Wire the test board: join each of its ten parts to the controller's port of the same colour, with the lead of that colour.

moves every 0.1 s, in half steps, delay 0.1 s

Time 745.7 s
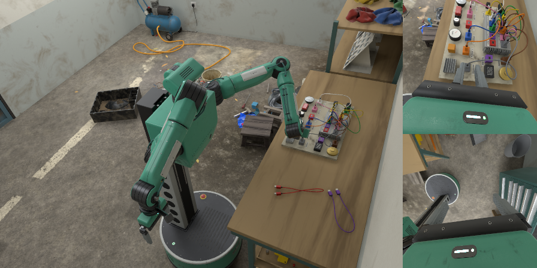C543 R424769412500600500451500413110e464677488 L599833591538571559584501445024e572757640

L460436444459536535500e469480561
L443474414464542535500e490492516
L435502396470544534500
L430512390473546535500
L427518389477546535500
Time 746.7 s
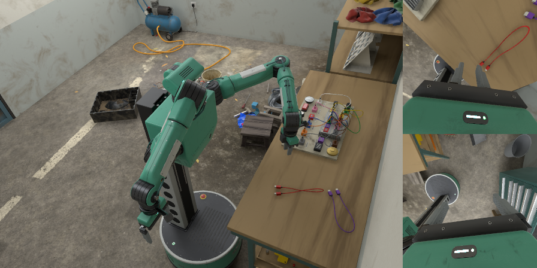C543 R424769412500600500451500413110e464677488 L568827543492600500519502402030e573754638

L441548409495542551500
L452570428498536556500
L472596456502528559500
L488610479505520557500
L496606495506514550500e488598433
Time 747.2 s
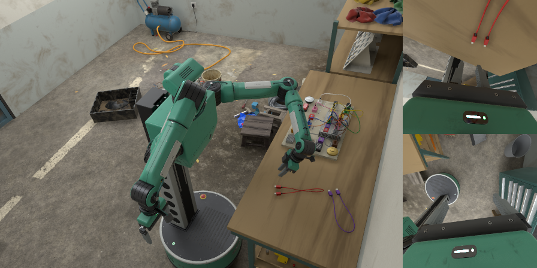C543 R424769412500600500451500413110e464678488 L556844524446584508486501401030e578771612

L497590499506510541500e483582437
L498570501506508531500e481566447
L497552504504506522500e484552457
L499526503502504513500
hold
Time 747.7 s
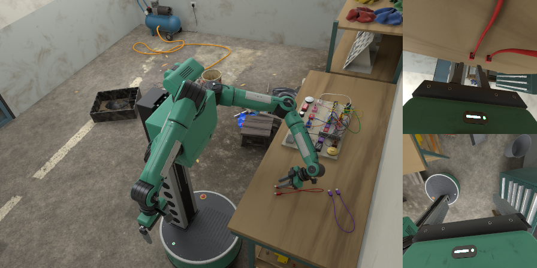C543 R424769412500600500451500413110e464677488 L556864524423562518478501402030e574792597

hold
hold
hold
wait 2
L501500502
hold
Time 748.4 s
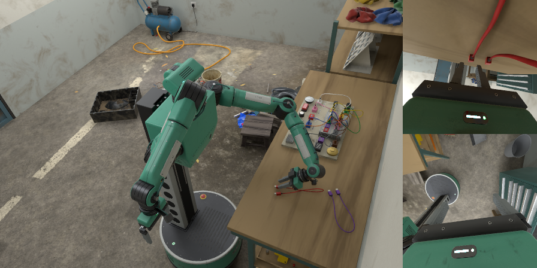C543 R424769412500600500451500413110e464678488 L556864524423561518478501403030e574793596

hold
hold
L499508498500506500500
L500518496500510500500
L498522496
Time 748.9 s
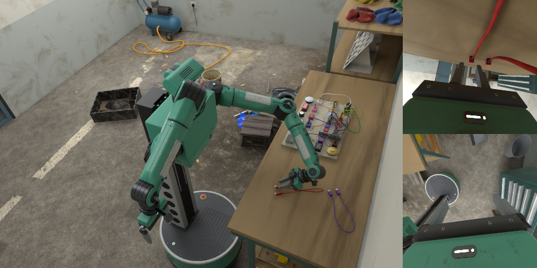C543 R424769412500600500451500413110e464678488 L557866524423561520475501403030e573793595

L498516501
L497508504
hold
hold
L500498500499500498481
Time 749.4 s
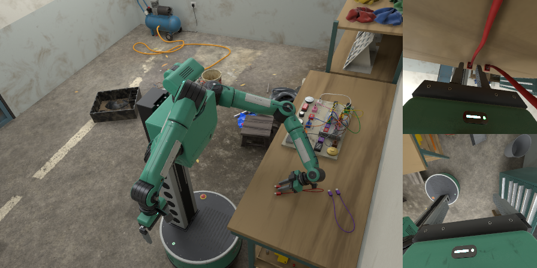C543 R424769412500600500451500413110e464678488 L557869524424561521473501404030e572796593

hold
hold
hold
L498500501
L498504501
L498506501
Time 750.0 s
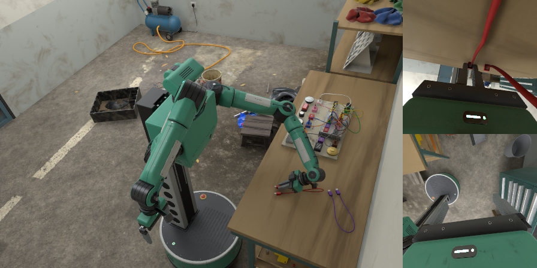C543 R424769412500600500451500413110e464678488 L557869523424562521473501404012e572795593

L496508502
hold
hold
hold
L499502503500502500494
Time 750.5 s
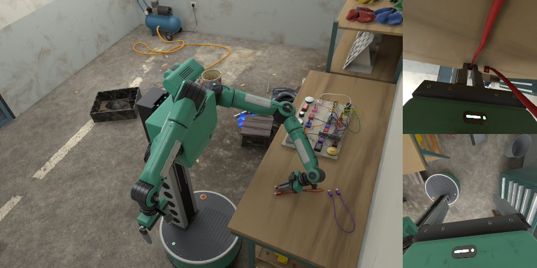C543 R424769412500600500451500413110e464678488 L557870523424561521474501404012e572796592

L499502503500502500494
L498500501500500500494
hold
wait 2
L496492502
L496482502500498496500
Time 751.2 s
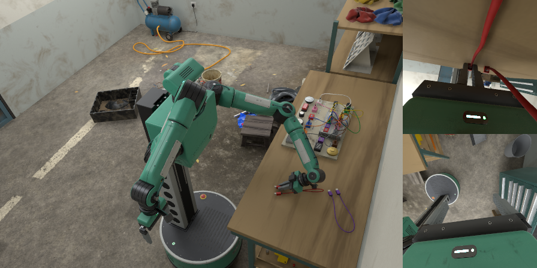C543 R424769412500600500451500413110e464678488 L557870523424561522473501404011e572796592

L498462501498494492500
L498444501497490488500
L498420501496482482500e521440552
L499400498496476473500e521420563
L499382498495468462500e518406571
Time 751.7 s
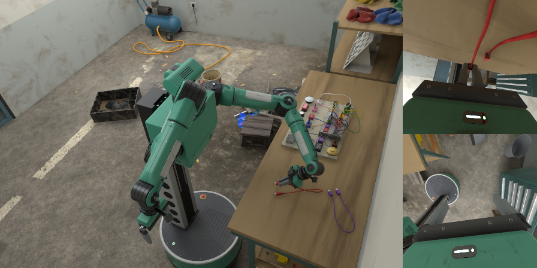C543 R424769412500600500451500413110e464678488 L556859523429568515480501402011e575788600

L498374496496462455500e511400570
Re505502496 L499366494501458451500e503388554
L500364491506456448500e498378532
L502368490510454447500
L502372490514452447500
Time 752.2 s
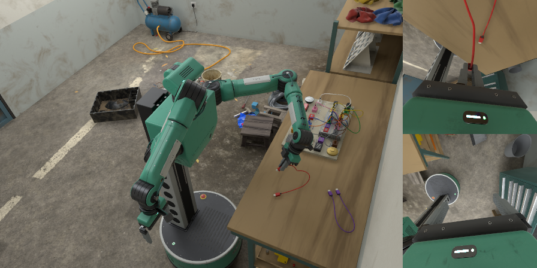C543 R424769412500600500451500413110e464677488 L557826521462592495515501401011e578759616

L506376488520452448500
L507382488524454449500e469378435
L509386487530454450500e459380418
L509390487533452453500e449388407
L509392487537452458500e440400398
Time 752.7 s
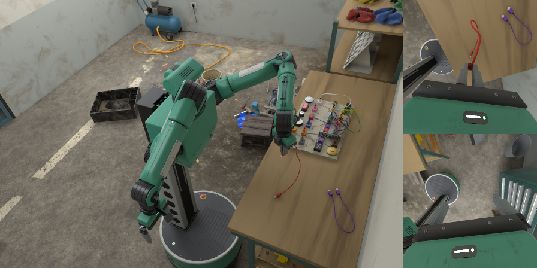C543 R424769412500600500451500413110e465678488 L560794518510599507556501417011e571727605

L510396489539454461500e419392395
L509410491537460467500e406398401
L508428494532468474500e408418413
L510466502524476482500e432454433
L513508509517482490500e468490451
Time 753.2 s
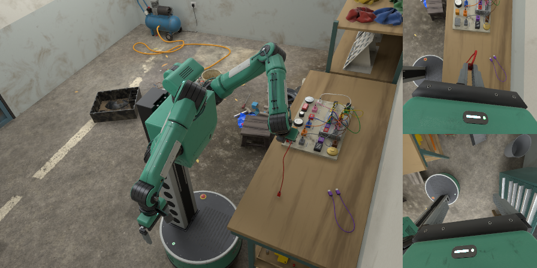C543 R424769412500600500451500413110e465678488 L562769515530583546583501445011e549700580

L518558518509490496500e507520472
L522592527504498498500e531536490
L532602544e541540511
L545592561e544536532
L558566581e553536559
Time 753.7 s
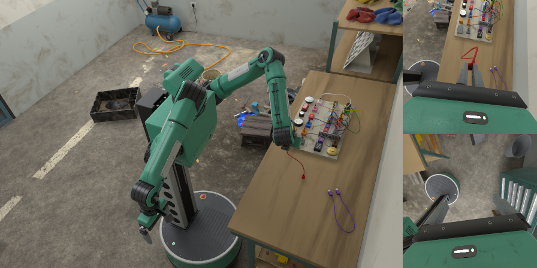C543 R424769412500600500451500413110e465678488 L568784520530577556587501452011e550704575

L569542593
L577530601
L577524601
L576520599
L576520599e530540594
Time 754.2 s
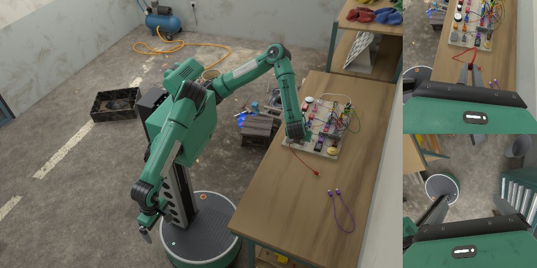C543 R424769412500600500451500413110e464677488 L587797543530577556587501451011e561710595

L579520600e531552598
L579522600e527558598
L578520598e520558593
L576520599e516568594
L576520599e507560585
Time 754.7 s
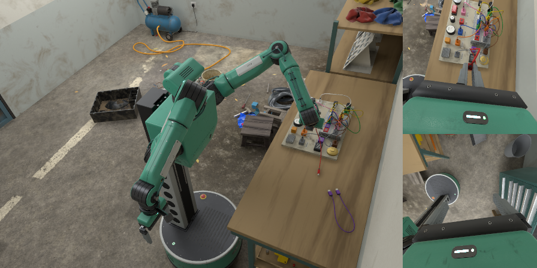C543 R424769412500600500451500413110e464678488 L608803569530578556587501451011e568723622

L576520599e503560576
L575520597e497552568
L574524595e496556562
L572538590e498556547
L563558581e503566534
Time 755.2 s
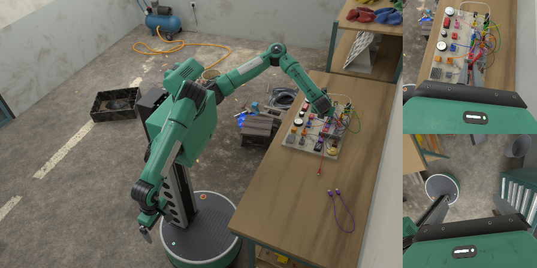C543 R424769412500600500451500413110e464678488 L629809596530577556587501452011e568738643

L545584558
L527606534e510564502
L510608511e515564486
L500598500
L496576495
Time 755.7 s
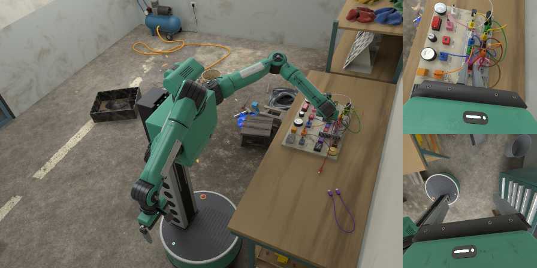C543 R424769412500600500451500413110e465678488 L640833610530577556588502452011e570755647

L495554498
L495528498
L497508499
hold
hold
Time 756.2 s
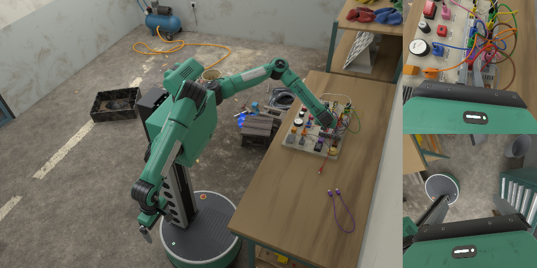C543 R424769412500600500451500413110e464678488 L640846610530577556587501451011e571761645

hold
hold
L497496499
L495496498
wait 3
L498514501
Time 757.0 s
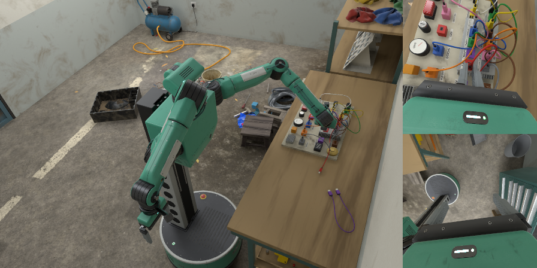C543 R424769412500600500451500413110e465678488 L639845609530577556587501451011e571761645

L500528504
L505524511
L508508516
L506500517
L503496512
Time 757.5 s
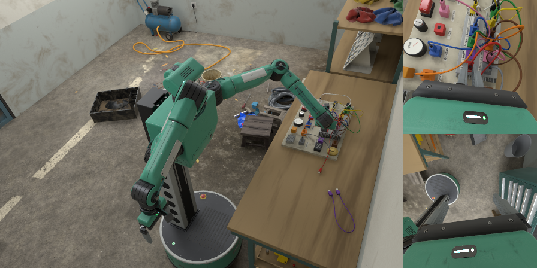C543 R424769412500600500451500413110e465678488 L641850612530577556587501451011e571763645

L501498506
L498500501
L497508499
L497512499
L497508499
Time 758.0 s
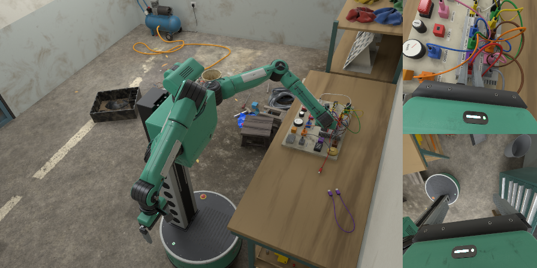C543 R424769412500600500451500413110e465678488 L641851613530577556587501451011e571764645

hold
hold
L497512499e501500493
L497518499e504502489
L497520499
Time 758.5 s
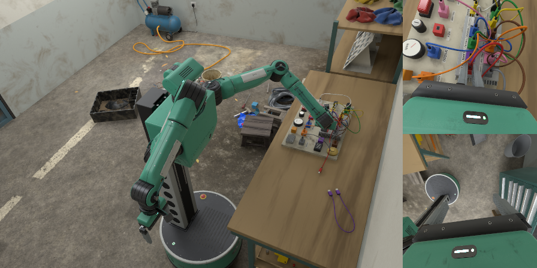C543 R424769412500600500451500413110e465678488 L641852613531577557587501451011e571764644

L497524499
hold
hold
hold
hold
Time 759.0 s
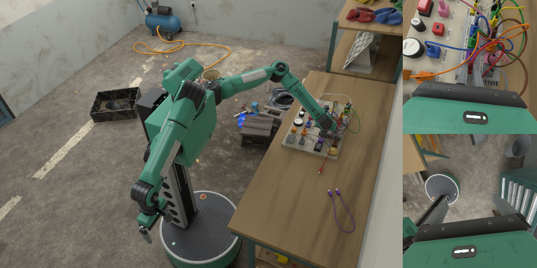C543 R424769412500600500451500413110e465678488 L641853613531576557588501452011e572765643

L498506501
L497498499496500502513
hold
L498496501
hold
L496494500
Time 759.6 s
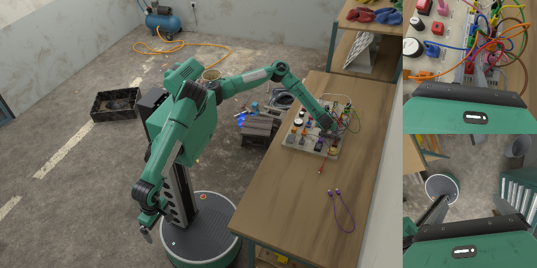C543 R424769412500600500451500413110e465678488 L642853613530577556588501452024e572765644

L495494498
L496492495
L493484490
L490472483
L485446478
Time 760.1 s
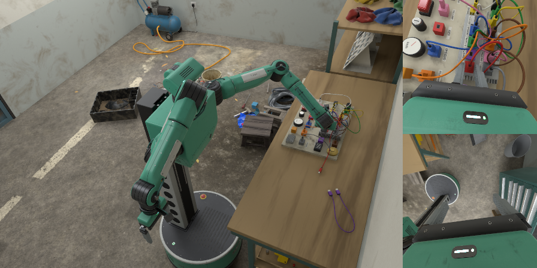C543 R424769412500600500451500413110e465677488 L641851611530577556587501452024e572764644

L484418476496500502500e496464506
L486392480485502510500e483452530
L487378482470504516500e477458544
L481396460457506525500e477468540
L474426431452510530503
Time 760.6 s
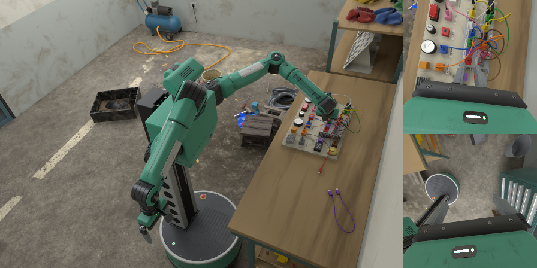C543 R424769412500600500451500413110e464678488 L638827606524587543586501450024e568755651

L465466399454510529500
L458496380459510526500
L456510375464510526500e520512459
L454510376464510526500e522514454
L454512376462512527500e521522455
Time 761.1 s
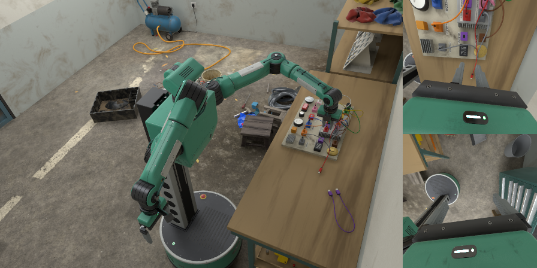C543 R424769412500600500451500413110e465678488 L628822577502600505581502442027e569754649

L456518379462512527503e522530449
L460538388459510531500
L465564404457508536500
L478594440457506536500
L488610470459504535500
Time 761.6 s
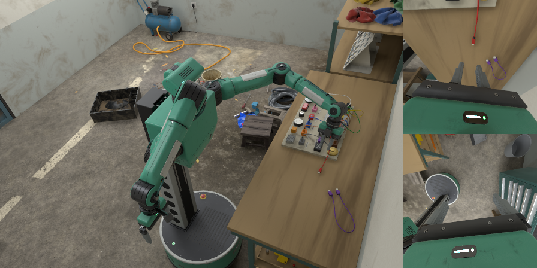C543 R424769412500600500451500413110e465678488 L618833549472592471575502434030e574764637

L495606494465502530500
L496592502472502525500e497578466
L497572504479502517500e497558466
L498552501485500511500
L498526501492500506500
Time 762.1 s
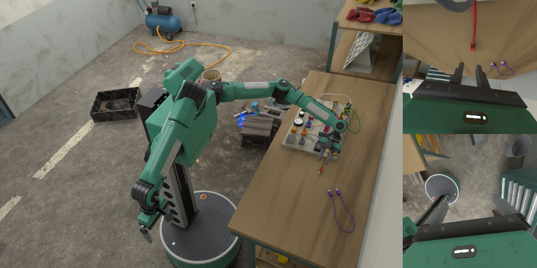C543 R424769412500600500451500413110e464677488 L617857547452572450573501432030e574786630

hold
hold
hold
L497498499
L497500499500498500500
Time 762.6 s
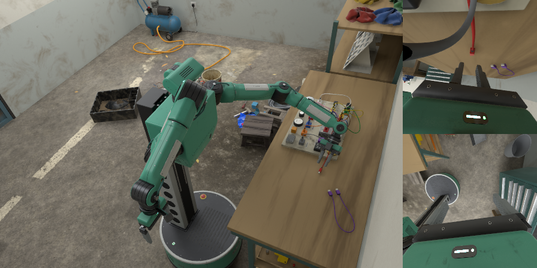C543 R424769412500600500451500413110e464677488 L617859547451570448573501432030e573789628

L497514499500494500500
L497528499500488500500
L497534499500486500500
L498534501500488500500
L500528500
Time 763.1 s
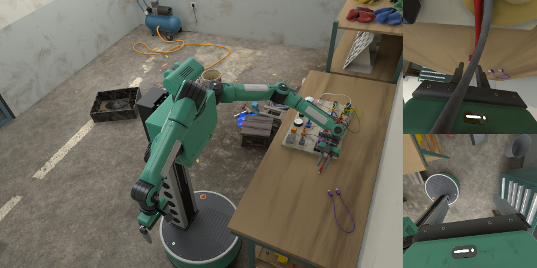C543 R424769412500600500451500413110e464677488 L617865547455570444578501438030e572792629

L497520499
L497508499
hold
hold
L497498499502498499481
hold
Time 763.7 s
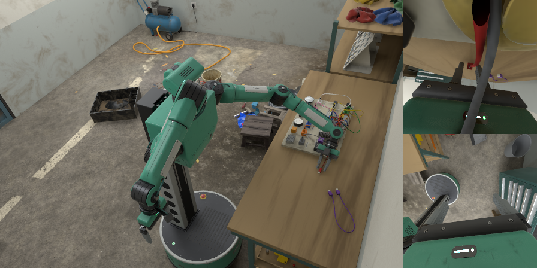C543 R424769412500600500451500413110e464677488 L617869547456570443579501439030e572794629

L498498501500500500500
hold
hold
L497502499
L497506499
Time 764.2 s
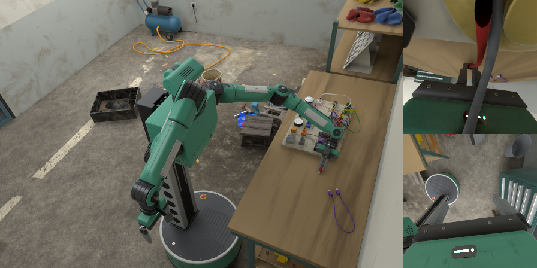C543 R424769412500600500451500413110e464677488 L617869547456570444580501440012e572794629

L497508499
L496508500
hold
hold
L496500497500500500494
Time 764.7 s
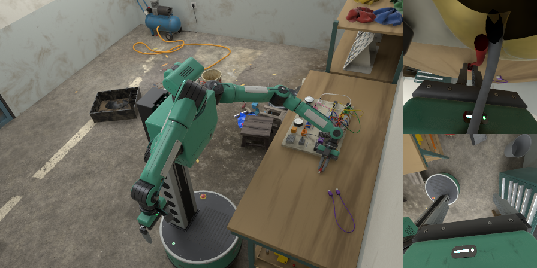C543 R424769412500600500451500413110e465677488 L617871547456570443580501440012e571795628

L496500497500500500494
L496500497500500500494
hold
hold
L496500500
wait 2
L496480500505500496500
